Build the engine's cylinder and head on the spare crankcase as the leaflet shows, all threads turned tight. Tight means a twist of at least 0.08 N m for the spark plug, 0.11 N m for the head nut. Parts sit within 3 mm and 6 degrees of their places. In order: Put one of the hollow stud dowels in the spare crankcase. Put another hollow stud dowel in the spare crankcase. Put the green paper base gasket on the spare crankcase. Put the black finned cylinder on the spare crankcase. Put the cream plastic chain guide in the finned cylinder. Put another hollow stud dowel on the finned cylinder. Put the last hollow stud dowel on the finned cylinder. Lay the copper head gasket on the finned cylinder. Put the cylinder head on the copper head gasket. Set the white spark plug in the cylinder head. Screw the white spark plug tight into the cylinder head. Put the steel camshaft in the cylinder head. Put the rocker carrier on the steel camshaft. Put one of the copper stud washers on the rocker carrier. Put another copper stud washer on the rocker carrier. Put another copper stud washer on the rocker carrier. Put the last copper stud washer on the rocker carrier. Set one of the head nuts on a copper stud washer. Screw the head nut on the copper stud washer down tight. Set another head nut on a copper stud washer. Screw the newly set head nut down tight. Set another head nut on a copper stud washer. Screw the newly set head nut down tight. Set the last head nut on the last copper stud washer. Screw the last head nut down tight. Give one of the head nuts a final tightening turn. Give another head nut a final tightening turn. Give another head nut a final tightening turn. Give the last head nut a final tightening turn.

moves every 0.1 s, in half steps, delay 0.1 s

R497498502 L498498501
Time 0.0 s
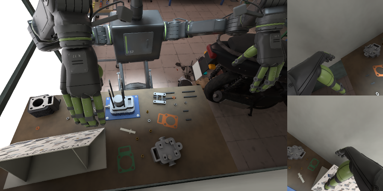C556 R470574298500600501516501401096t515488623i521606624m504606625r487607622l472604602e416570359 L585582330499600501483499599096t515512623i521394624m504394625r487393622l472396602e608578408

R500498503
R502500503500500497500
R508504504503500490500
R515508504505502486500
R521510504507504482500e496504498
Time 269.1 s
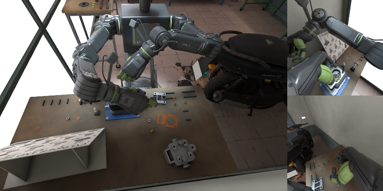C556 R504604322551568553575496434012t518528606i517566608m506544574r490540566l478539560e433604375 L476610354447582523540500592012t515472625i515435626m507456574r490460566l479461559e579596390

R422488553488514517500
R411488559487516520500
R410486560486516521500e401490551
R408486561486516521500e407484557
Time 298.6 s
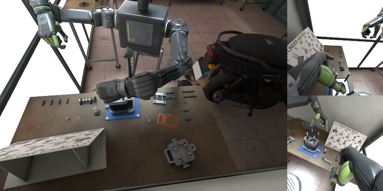C556 R410598387526596502511500401011t518528606i517566608m506544574r490540566l478539560e366600461 L463610337477574563594500535071t515512623i515395624m507456574r490460566l478461559e542603368

B500499503
B500495511
B500489523
B501484536
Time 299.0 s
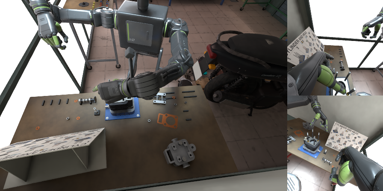C556 R411598385526596503513500401011t518528606i517566608m506544574r490540566l478539560e366600459 L465610336475574562593500537072t515512623i515395624m507456574r490460566l478461559e542603368

B501479547
B501475556
B502471564
B502468570
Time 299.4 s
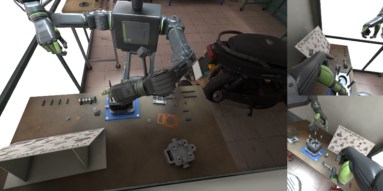C556 R414598374526596507528500404011t518528606i517566608m506544574r490540566l478539560e360601443 L475610334466574558586500551072t515512623i515395624m507456574r490460566l478461559e547603376

B502467574
B503466576
B503466577
B502467574
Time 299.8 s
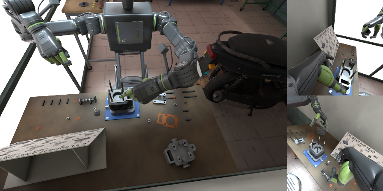C556 R423598359523596513549500413011t518528606i517566608m506544574r490540566l478539560e355601414 L492610334454574549573500569072t515512623i515395624m507456574r490460566l478461559e552603391

B502469570
B502472563
B502476555
B501480546
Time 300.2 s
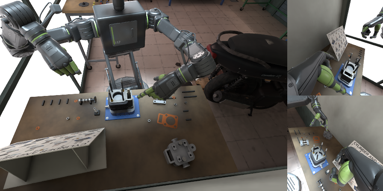C556 R434598347520596517565500424011t518528606i517566608m506544574r490540566l478539560e357600386 L507610337445574538557500582072t515512623i515395624m507456574r490460566l478461559e554603405

B501484536
B500489524
B500495511
hold
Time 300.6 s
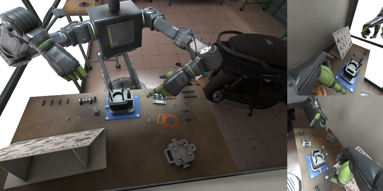C556 R441598343519596519572500431011t518528606i517566608m506544574r490540566l478539560e360600372 L513611339441574533549500587072t515512623i515395624m507456574r490460566l478461559e554603413

hold
hold
hold
hold
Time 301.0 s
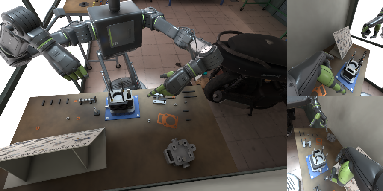C556 R441598343518596519572500431011t518528606i517566608m506544574r490540566l478539560e360600371 L514610339441574533549500587072t515512623i515395624m507456574r490460566l478461559e554603414

hold
hold
hold
L504504502500494497500t500492501i500508501
L506512501502486493500t500489501i500512501
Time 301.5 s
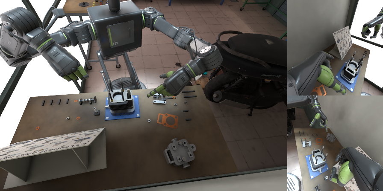C556 R441598343519596519572500431011t518528606i517566608m506544574r490540566l478539560e360600371 L513610339441574533549500587072t515512623i515395624m507456574r490460566l478461559e554603413

L510522500504478492500t500486501i500512501
L512528499504472489500t500488496i500508498
L514530499506468488500t500488490i500509489
L512530499505466486500t500487483i500512483
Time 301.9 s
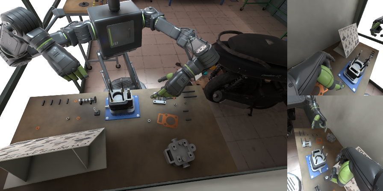C556 R441598343519596519572500431011t518528606i517566608m506544574r490540566l478539560e360600371 L515615338442577526535494593050t516497624i515409625m507456574r490460566l478461559e559606417

L512532499505464486500t500490486i501510485
L513532498505464486500t500489491i501510491
L515532496505466486500t500495498i500499500
L513532498505466486500t500496499i500504499m500500499r500500499l500500499
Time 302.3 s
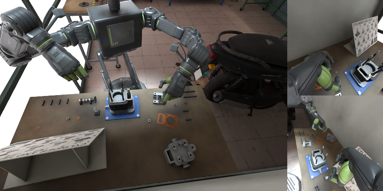C556 R441598343519596519572500431011t518528606i517566608m506544574r490540566l478539560e360600371 L518623337445582515509488599028t516482607i516424608m507456574r490460566l478461559e565608423

L513532498505466486500t501498500i501505500m499500500r500501500l501500500e510490510
L513532498506466488500r500500501e507488510
L513532498508466487500t501498500m500500501r500500501
L513532498506464485500
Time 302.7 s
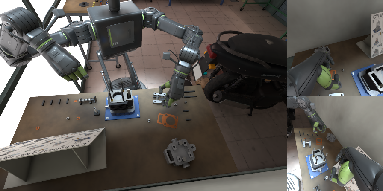C556 R441598343519596519572500431011t518528606i517566608m506544574r490540566l478539560e360601371 L521631335451587505482484597021t517478607i517429608m506456574r490460566l479461559e568606425

L510530497505466486500
L510532497505466486500t499500499i500502499r500500499
L512532496506466485500t500498499i501505498m500500498r500500498l500500498
L512532496506466485500t500501499i500501499m500501500r500500499l500501500
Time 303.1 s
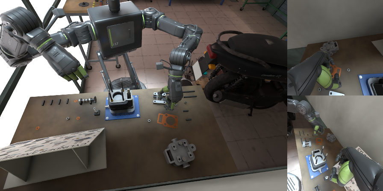C556 R441598343519596519572500431011t518528606i517566608m506544574r490540566l478539560e360601371 L524639334460592497456483588018t517477607i517430608m506456574r490460566l479461559e567604425

L512534496505464486500t500499500i499498500m500500501r500500501l500500501
L510532497505466486500i499497501m500500501r500500501
L510534497506466485500
L510532497506466485500
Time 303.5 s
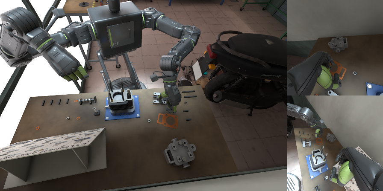C556 R441598343519596519572500431011t518528606i517566608m506544574r490540566l478539560e360601371 L526646333472596493433486573017t517476606i517431607m506456575r490460566l479461560e563604421

L509534496505464486500e463500468
L509534496505464486500e460498470
L509534496505466486500e458504471
L510536497508466487500
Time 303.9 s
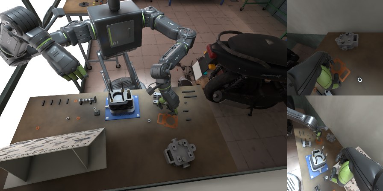C556 R441598343519596519572499431011t518528606i517566608m506544574r490540566l478539560e360600371 L529654331484598491415491552017t517475606i517430608m506456574r490460566l479461560e555604415

L509528496506468488500
L506532498506470488500
L504528499504476489500
L503526500501482492500
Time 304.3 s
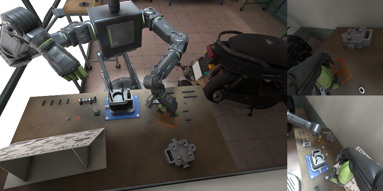C556 R441598343519596519572500431011t518528606i517566608m506544574r490540566l478539560e360601371 L531662330496600494405498530017t517475606i517430608m506456574r490460566l479461560e545607408

L501524502
L501520502
L502512503500500500500
hold
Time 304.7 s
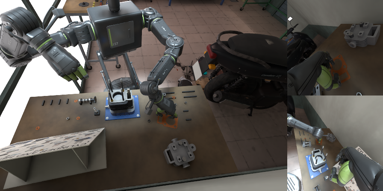C556 R441598343519596519572500431011t518528606i517566608m506544574r490540566l478539560e360601371 L531668330500600494402501522017t517475606i517430608m506456574r490460566l479461560e541610406

hold
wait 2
L500500503
L500502503502500499500
L501506504
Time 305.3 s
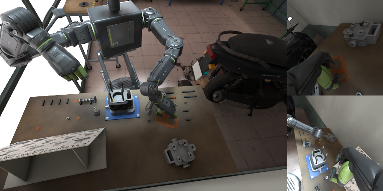C556 R441598343519596519572500431011t518528606i517566608m506544574r490540566l478539560e360601371 L531669330500600495402501522017t517475606i517430608m506456574r490460566l479461560e541611406

L501508504502500499500
L501508504
L498506504
L498506504
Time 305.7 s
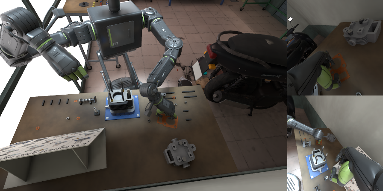C556 R441598343519596519572500431011t518528606i517566608m506544574r490540566l478539560e360601371 L531670330501600496402502522017t517475606i517430608m506456574r490460566l479461560e541612406

L500508503
L501508502502500499500
L501508502
L501506504
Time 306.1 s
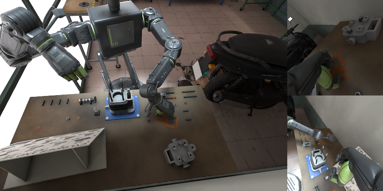C556 R441598343519596519572500431011t518528606i517566608m506544574r490540566l478539560e360601371 L531672330501600496402502522017t517475606i517430608m506456574r490460566l479461560e540613406

L502506503
L502506503
L501508502
L500508503
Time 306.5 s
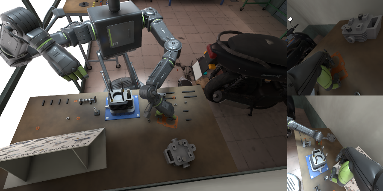C556 R441598343519596519572500431011t518528606i517566608m506544574r490540566l478539560e360601371 L531675330501600497402502522017t517475606i517430608m506456574r490460566l479461560e540614406

L500506503
L500506503
L501506502
L501498502
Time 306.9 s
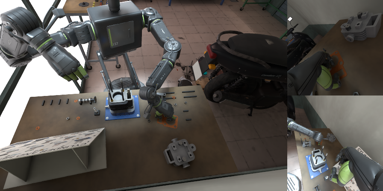C556 R441598343519596519572500431011t518528606i517566608m506544574r490540566l478539560e360601371 L531676330501600497402502522017t517475606i517430608m506456574r490460566l479461560e539615406

Lt501501501
hold
L501498504
hold
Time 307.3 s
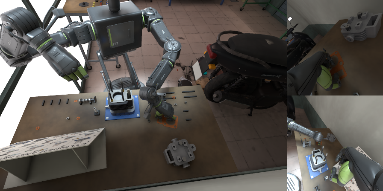C556 R441598343519596519572500431011t518528606i517566608m506544574r490540566l478539560e360601371 L531676330501600497402502522017t517475606i517430608m506456574r490460566l479461560e539615406

L500498503t500501501
hold
hold
L501500502t500496500i500505500
Lt500495500
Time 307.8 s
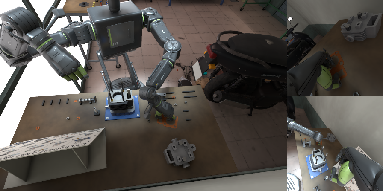C556 R441598343519596519572500431011t518528606i517566608m506544574r490540566l478539560e360601371 L531676330501600497402502522017t517476607i517430608m506456574r490460566l479461560e539615406

Li500505500
L501500504i500505500
Li500505500
Lt500499500i501505500
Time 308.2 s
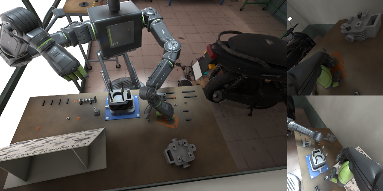C556 R441598343519596519572500431011t518528606i517566608m506544574r490540566l478539560e360601371 L531676330501600497402502522009t517471606i518437608m506456574r490460566l479461560e539615406

L501500502t500497500i500499500
Lt500500499i500502499l500500499
L501502502t500497498i500504497m500500497r500500498l500500498
Lt500496498i501507497r500500497l500500497
Lm500500497r500500497l501500497
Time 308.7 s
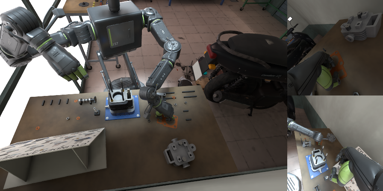C556 R441598343519596519572500431011t518528606i517566608m506544574r490540566l478539560e360601371 L531676330501600497402502522008t517470606i518438608m506456574r490460566l479461559e539616406

L501502502m500500497r500500497
Lm500500497r500500497l501499498
Lm500500497r500500497l500500498
hold
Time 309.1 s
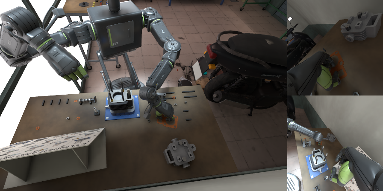C556 R441598343519596519572500431011t518528606i517566608m506544574r490540566l478539560e360601371 L531676330501600497402502522008t517470606i518438608m506456569r490460562l479460556e539616406

Lm500500497r500500497l500500498
hold
L501498502
L501496502m500500497r500499498l500499498
L502494503
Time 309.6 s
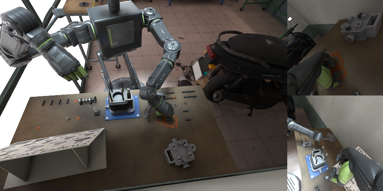C556 R441598343519596519572500431011t518528606i517566608m506544574r490540566l478539560e360601371 L531676330501600497402502522008t517470606i518438608m507456566r490460558l479460553e539616406

L501488504
L500480503m500499499r499499499l500499499
L500476503
L500478503
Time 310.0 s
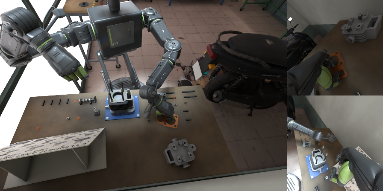C556 R441598343519596519572500431011t518528606i517566608m506544574r490540566l478539560e360601371 L531674330501600497402502522008t518470607i518438608m507456563r490459556l478459551e540615406

L502482503r500498500
L502486503
L501490502
hold
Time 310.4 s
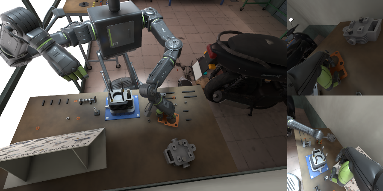C556 R441598343519596519572500431011t518528606i517566608m506544574r490540566l478539560e360601371 L531671330501600497402502522008t518470607i518438608m506455563r490457556l478458551e540613406

hold
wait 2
Rt500497505i500504506m500500504
Rt500487514i498516515m499503520
Rt501474518i502530517m498524542
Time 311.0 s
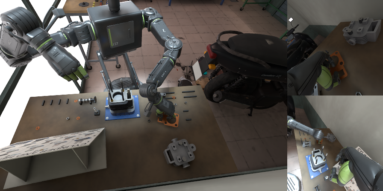C556 R441598343519596519572500431014t518527609i517569612m506543577r490540566l478539560e360601371 L531671330501600497402502522008t518470607i518438608m506455563r490457556l478458551e540613406

Rt499468512i505532509m500555544
Rt499472503i507521501m501553528
Rt497484498i505510498m502540508
Rm501517500
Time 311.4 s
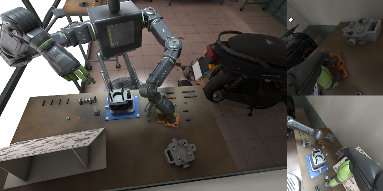C556 R441598343519596519572500431092t517492624i522603625m506595625r490540566l478539560e360601371 L531671330501600497402502522008t518470607i518438608m506455563r490457556l478458551e540613406

hold
Rt500499500
hold
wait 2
Rt500516501i500485501m500488500 L499484506498504501500
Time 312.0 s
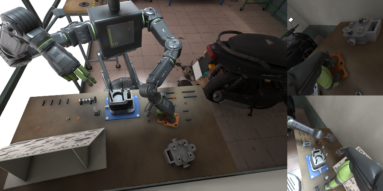C556 R441598343519596519572500431096t515488623i523606624m506606625r490540566l478539560e360601371 L531671330501600497402502522008t518470607i518438608m506455563r490457556l478458551e540613406

Rt500517501i500484501m500487500 L499470508500510503500
Rt500515501i500486501m500487501 L498464511501520502500
Rt499513500i500488500m500487500 L498464511500528500500
Rt500514500i500488500m500488500 L497466512498534501500
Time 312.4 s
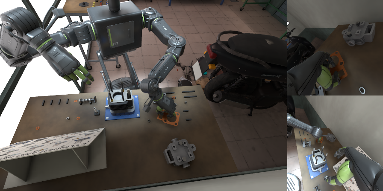C556 R441598343519596519572500431071t515505624i523589625m506592625r490540566l478539560e360601371 L531665331500600497405501533008t518470607i518438608m506455563r490457556l478458551e544610408

R502498503t500513500i500489500m500488500 L497466512500536503500e542478526
R508498501506504501500t500511500i500488500m500488500 L497464512500536503500e535472524
R516500498511508502500t500509500i500488500m500488500 L497462512500536503500e534476525
R526502495520514503500t500509500i500489500m500488500 L495466514500536503500
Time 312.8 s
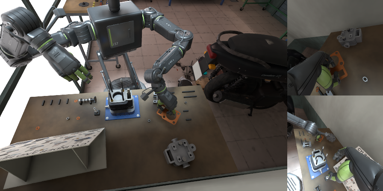C556 R442599343519596521571502430040t515520624i523574626m506576625r490540566l478539560e361601371 L530658334498600496417500556008t518470607i518438608m506455563r490457556l478458551e553605413

R536498491525518504500t500507500i500494500m500495500 L497460512500538503500
R540504490529518506500t500503500m500495500 L497464512500538503500
R540504490531520504500t500499500i500499500m500499500 L497464512498536501500
R540504493531520504500t500504499i500497499m500496499r500500499l501500499e537486480 L495464514498536501500
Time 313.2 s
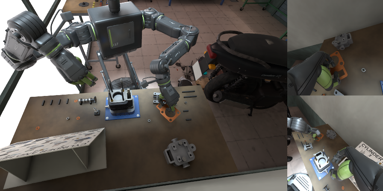C556 R449599341520590538562518423024t515527624i523566626m506567625r490540566l478539560e369599365 L529650336495600497436499577008t518470607i518438608m506455563r490457556l478458551e560602419

R540504493531520504500t500499500i500499500m500499500r500500501l501500500 L495464514500536503500
R541504492531520504500t500504499i500498499m500498499r500500499l500500499 L497464512500538503500
R538506491531520504500t501507498i500497499m500497499r500500497l500500498 L498466514500538503500
R538504491531522504500t500500501i500501500m500500501r500500501l500500501 L497464512500536503500
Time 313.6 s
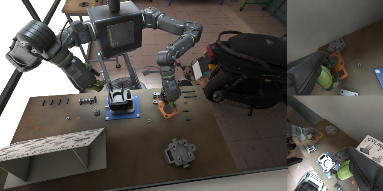C556 R458600339525580555549539422020t515529624i523563625m506565625r490540565l479539559e378597360 L528643338493600498460499592008t518470607i518438608m506455563r490457556l478458551e566600424

R540504493531522504500t500498501m500501501r500500502l500500501 L495464514500536503500
R540504493531520504500r500500502 L495464514498536501500
R540504493528520504500 L497464512498536501500
R540504493528520504500 L497462512500538503500e507492510
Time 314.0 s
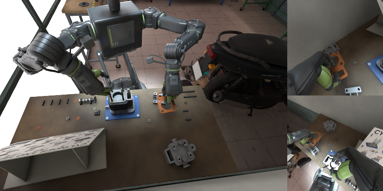C556 R467601337532566568536558427021t515529624i523565625m506565625r490540566l478539560e386596357 L527636341491600500487499599008t518470607i518438608m506455563r490457556l478458551e570599428

R540504493531520504500 L495462514500538503500e505494506
R538504494531520504500 L495464514500536503500e504496505
R538506494531520504500 L497466512500536503500
R538506494531520504500 L497464512498536501500
